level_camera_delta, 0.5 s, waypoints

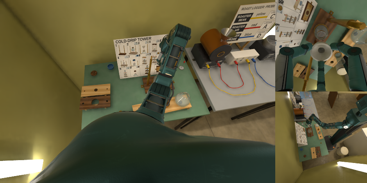R 163 556 510, -1 100 -1, 16 0 -99, 51, tips 0 -33 152, 30 17 152, -29 17 152. Base. Camera 1548, 0 88 47, 100 0 0

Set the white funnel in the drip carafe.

R500581500500500500485t500508498i491495497m510494497
